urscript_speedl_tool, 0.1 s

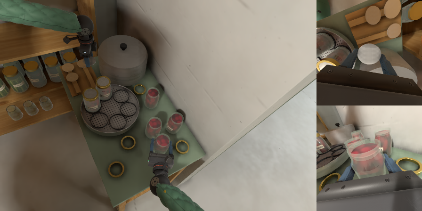R 165 920 379, 7 17 98, 100 0 -7, 77. L -232 820 773, 1 100 0, 1 0 100, 65. Base. Camera 1811, 14 83 54, 99 -16 0

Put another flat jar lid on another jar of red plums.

speedl(in_tool([-0.011, -0.002, -0.009, 0.00, 0.00, 0.00]), a=5) # right
rq_move(101) # right
speedl(in_tool([-0.169, -0.181, -0.049, -0.01, 0.08, -0.53]), a=5) # left
rq_move(128) # left
set_base([0.000, 0.000, 0.00])
